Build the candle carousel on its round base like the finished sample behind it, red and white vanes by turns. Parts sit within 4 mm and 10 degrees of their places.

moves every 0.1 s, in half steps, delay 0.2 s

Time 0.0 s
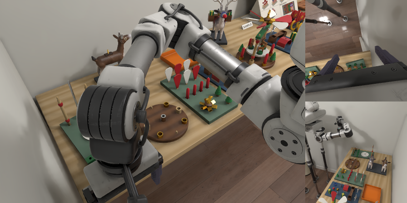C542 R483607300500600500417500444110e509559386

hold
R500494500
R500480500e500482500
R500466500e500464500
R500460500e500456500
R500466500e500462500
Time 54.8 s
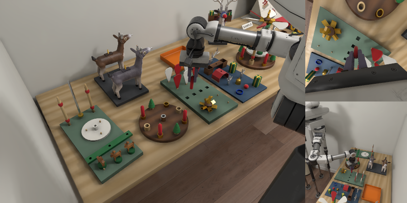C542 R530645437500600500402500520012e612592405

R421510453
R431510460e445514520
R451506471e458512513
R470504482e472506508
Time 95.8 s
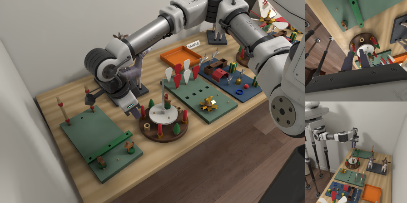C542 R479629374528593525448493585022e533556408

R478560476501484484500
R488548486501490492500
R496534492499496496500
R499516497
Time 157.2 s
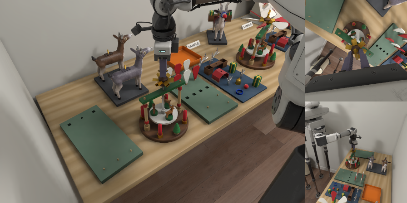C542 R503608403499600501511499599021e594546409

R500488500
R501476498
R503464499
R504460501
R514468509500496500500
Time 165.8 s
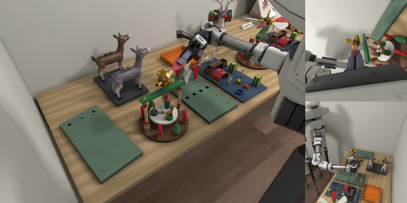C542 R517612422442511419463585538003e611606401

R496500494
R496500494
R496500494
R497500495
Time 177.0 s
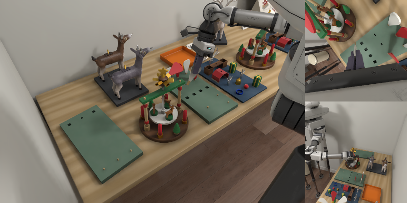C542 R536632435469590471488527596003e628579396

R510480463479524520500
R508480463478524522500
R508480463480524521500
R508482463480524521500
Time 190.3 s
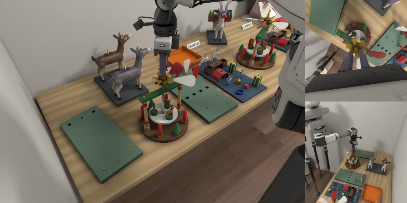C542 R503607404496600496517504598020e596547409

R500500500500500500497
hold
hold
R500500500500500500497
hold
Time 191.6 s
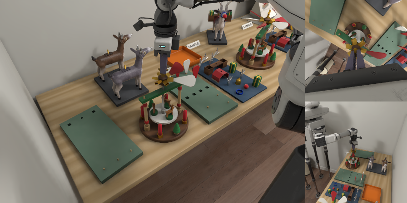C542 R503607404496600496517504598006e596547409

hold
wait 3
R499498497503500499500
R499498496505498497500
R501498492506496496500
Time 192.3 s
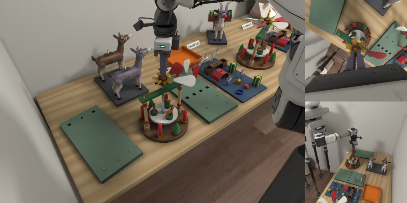C542 R503607404496600496517504598006e596547409

R501498492504494495500
R500500494503484497500
R501500496503474499500
R501500498501466498500
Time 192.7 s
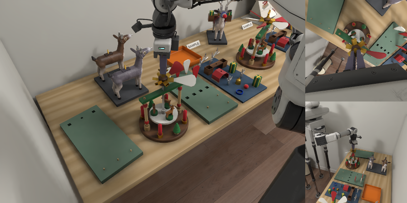C542 R503606403499600500513500599006e594545409

R500500500501464498500
R500500500500462500500
R500500500500462500500
R500500500500462500500
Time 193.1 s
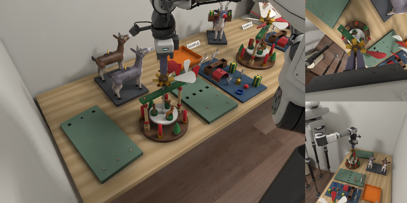C542 R503606403500600501487499599006e594547410

R500500500500462500500
R500500500500462500500
R500500500500462500500
R500500500500462500500
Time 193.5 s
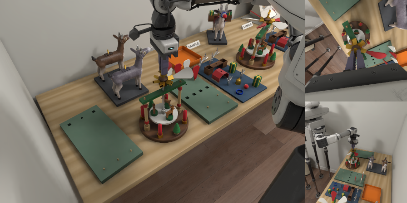C542 R503607403500600501459499591006e594550411

R500500500500462500500
R500500500500462500500
R500500500501462498500
R500498500501462498500
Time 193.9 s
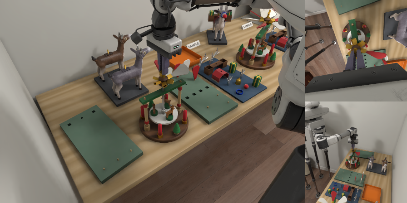C542 R503607403499600500435499576006e594553412

R500498500500462500500
R500500500500460500500
R502500501500460500500
R500500500500462500500
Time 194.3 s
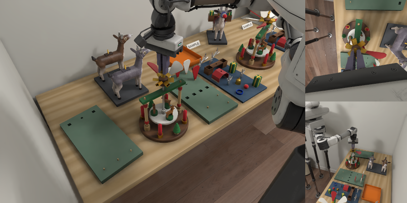C542 R503606403500600501415499553006e593556413

R500500500500462500500
R500500500500462500500
R500500500500462500500
R500500500500462500500
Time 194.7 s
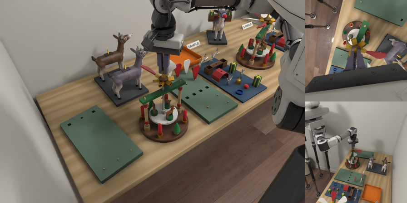C542 R503606403500600500403499526006e593558413

R500500500500462500500
R500500500500462500500
R500500500501462498500
R500500500501462498500
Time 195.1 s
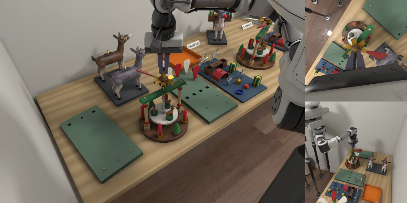C542 R503606403499600500400499497006e593561414

R500500500500464500500
R500500500498468499500e498496499
R497500501497472495500e494476498
R497500501496482492500
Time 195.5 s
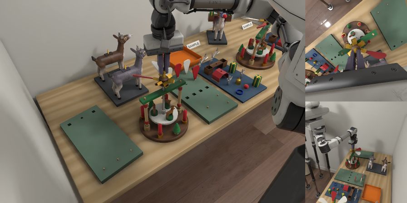C542 R503606403500600500405500470006e592561414

R497500501494494492500
R497502501
hold
hold
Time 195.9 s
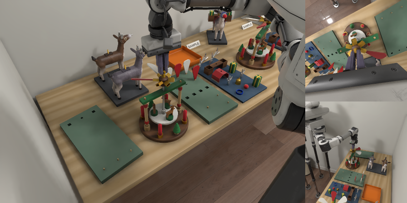C542 R503607403505600497409503460006e589559414

R500500500498500499514
hold
R500500500500500500500
hold
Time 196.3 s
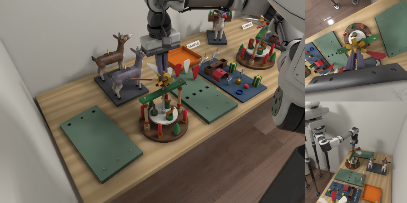C542 R503607403505600496409503460006e589559414

hold
hold
hold
hold
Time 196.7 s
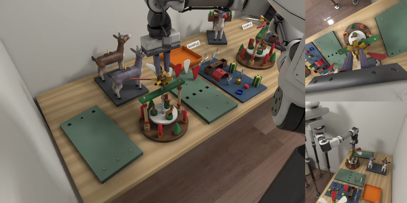C542 R503607403505600497409503460020e589559414

R500488500
R500474500
R501460503
R504456508500502500500
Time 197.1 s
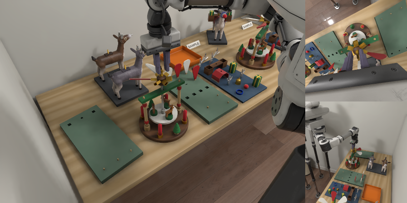C542 R503604403505600497409503460020e589558414

R511472525503508499500e512468489
R520492547503514499500e525456481
R526510561504522499500e531470483
R528522568506530500500e527492490
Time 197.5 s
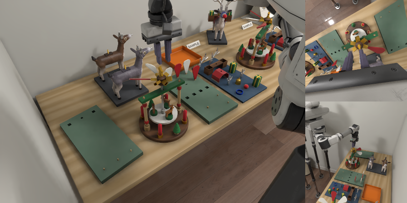C542 R505598408506600497406504465020e592551412

R528530568507534498500
R527534566507536498500
R527536566507536498500
R527536564509536499500
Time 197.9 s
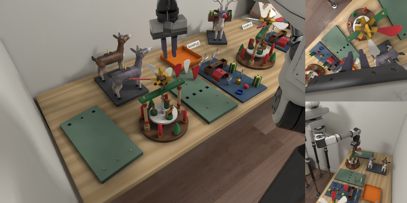C542 R511604423506600501401506489020e597550410

R527536564509536499500
R526536563507536498500
R526538563507536498500
R526540563509536499500
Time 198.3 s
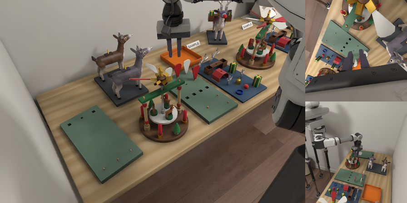C542 R517612437508600504402508517020e599553410

R526540563509536499500
R526538563507536498500
R526538563507536498500
R526540561507534498500
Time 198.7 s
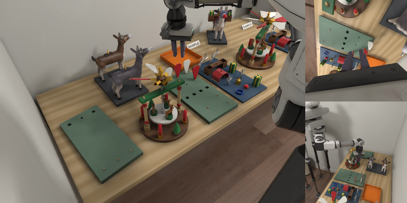C542 R522620451511599507410507543020e599556411

R526542561508534496500
R524540561509536497500
R524542561509536499500
R524542561507534498500
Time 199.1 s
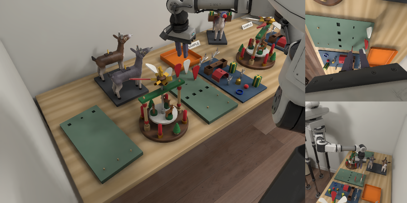C542 R528629465515598509425506566020e596561413

R525540559507530498500
R522538554506524500500
R518528542504514499500
R512520527503506499500
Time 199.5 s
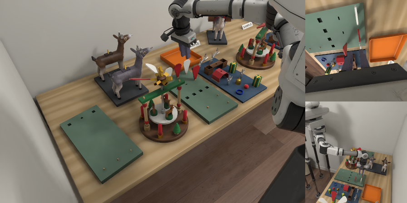C542 R533638477518598509442503581020e591566415

R504508514
R501502504
hold
hold
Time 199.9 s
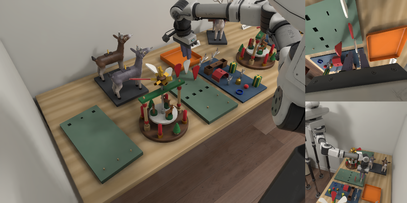C542 R534641481519598510444503583020e589568416

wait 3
R500514500
R502528501
R502544501498498499500
R501552498
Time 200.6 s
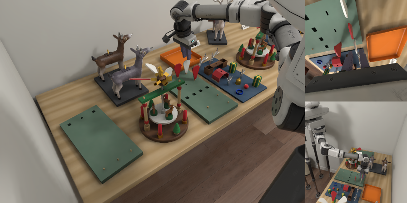C542 R534644481519598510444502583020e589570416

R501546498
R501532498
R500516500
hold
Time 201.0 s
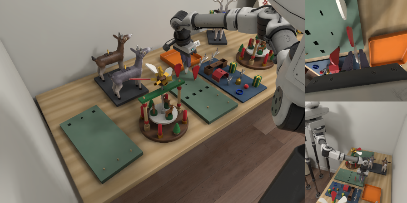C542 R535653481519598509443503582020e589574416

hold
R500498500500500500480
hold
R500500500
hold
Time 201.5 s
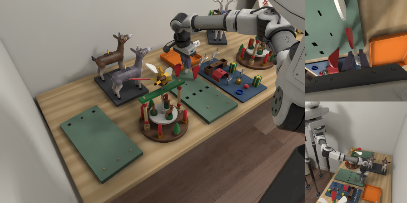C542 R535654481519598509443503582018e588575416

hold
hold
R500488500
R498474499
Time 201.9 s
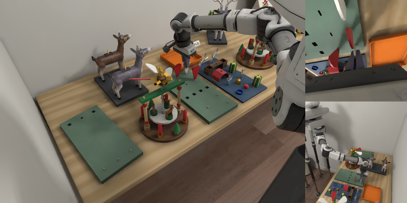C542 R535654481519598509443503582003e588575416

R500458494499504504500
R499448485494508506500
R498448474487516513500
R497454463484522518500
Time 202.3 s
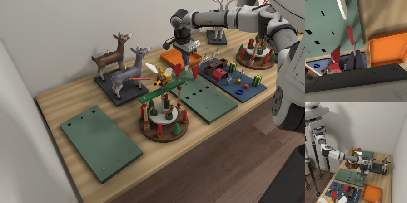C542 R535647480518598508445503583003e591571415

R499462458481524519500
R498468455481524519500
R496472454481524519500
R494474454481524519500
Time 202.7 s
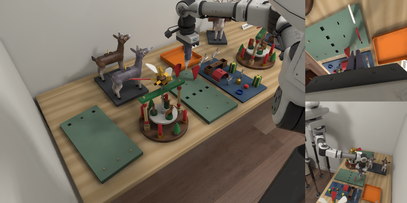C542 R534638472505600494458507591003e598569413

R494476454480526521500
R497478453480526521500
R497478453480524521500
R495478452480524521500
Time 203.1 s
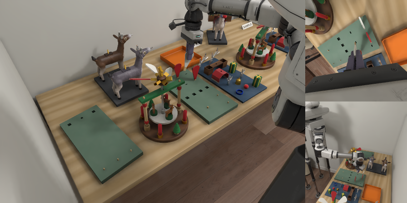C542 R533632462488597481475515596003e607571410

R495480452481524519500
R495480450479526518500
R495480452479526520500
R495480452480524521500
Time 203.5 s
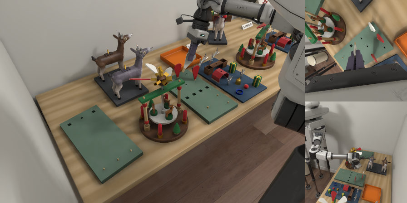C542 R532627451470591471490527596003e617575405

R495480452481524519500
R493480451481524519500
R493482451480524521500
R495482452480524521500
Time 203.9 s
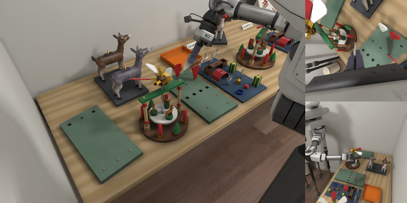C542 R531623441451581467503540592003e627581397

R497482453480524521500
R497482453481526519500
R496484454481526519500
R496484454481524519500
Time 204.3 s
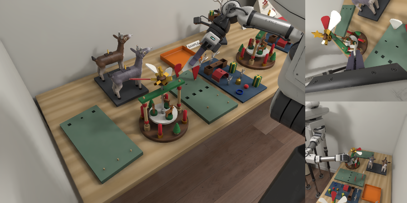C542 R530619430433567467512554583003e636589387

R496484454480524521500
R496484454480524521500
R496484454481524519500
R496484454481524519500
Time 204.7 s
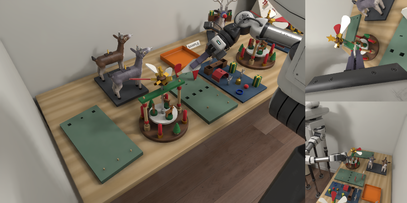C542 R529615420419551472518567571003e644597374

R499486453481524519500
R499488453483524520500
R497490453484522516500
R497490453487516513500
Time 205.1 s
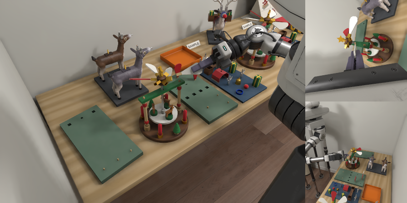C542 R528612410408536482520580557003e649605357

R498494461491510510500
R498500474496506505500
R497502489
hold
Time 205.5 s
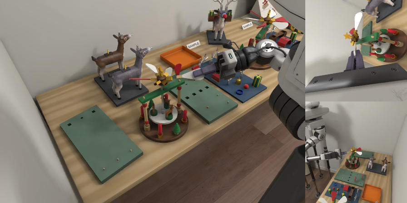C542 R528610401404526491518586548003e651608346

hold
hold
hold
hold
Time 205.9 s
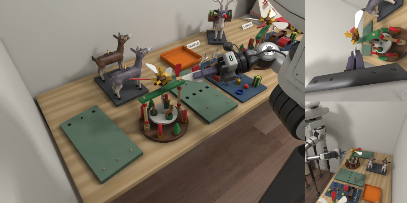C542 R527610400404526491519586548003e651608346

hold
R495502503498500499500
R490502505
R488502504498502499500
R486502504
hold
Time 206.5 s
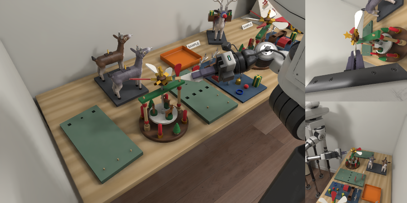C542 R526610401404526491519586547003e651608348

R495500503
R496500501
R494500500
R494502500
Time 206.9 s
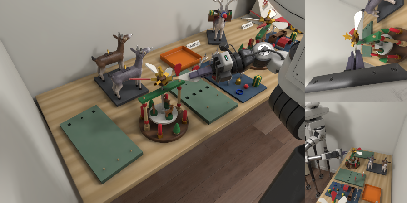C542 R524611401404526491519586547003e651607350

R493502502
R493500502
R494500500
R494502500
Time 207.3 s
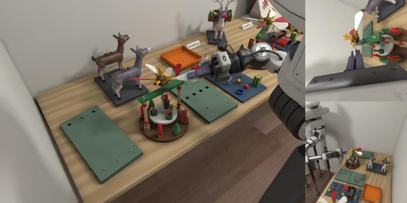C542 R523611401404526491519586547003e650607351

R494502500
R493502502
R493502502
R494500500
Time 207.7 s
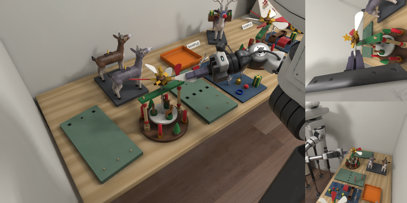C542 R521611401404526491519586547003e650607353

R494500500
R494500500
R494502500
R496502501
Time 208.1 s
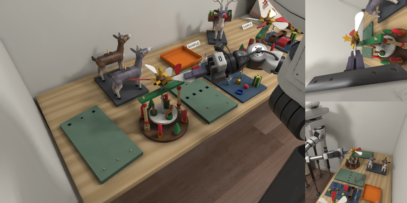C542 R520611401404526491519586547003e650607354

R496500501
hold
hold
hold
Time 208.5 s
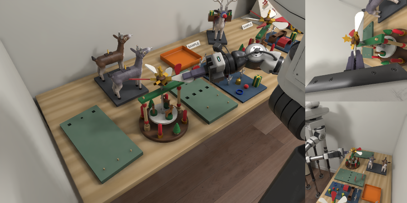C542 R519611401404526491519586547003e649607355

hold
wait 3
R500502500499500502500
R500504500498500506500
R502504501498500508500
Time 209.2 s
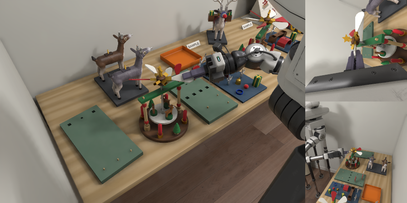C542 R519612401404526491519586547003e649607355

R502504501498498508500
hold
hold
hold
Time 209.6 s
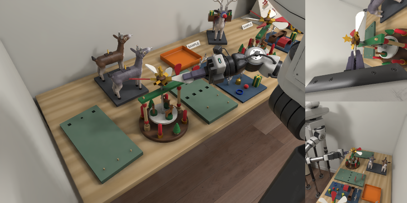C542 R519612401403521490514588546003e648612353

R500500500500500500517
hold
hold
hold
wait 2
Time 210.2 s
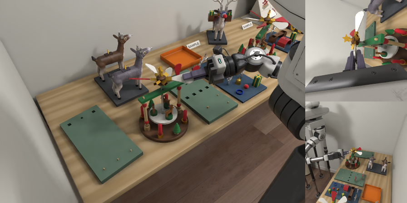C542 R519612401403521490514588546020e648612353

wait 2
R511498499
R526496498
R546492496
R556490495e509510446
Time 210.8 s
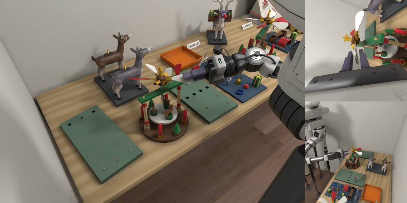C542 R521612401403521490514588546020e649612350

R554494503503496497500e507504465
R544502514508492494500
R532512525514484490500
R523516533518478485500
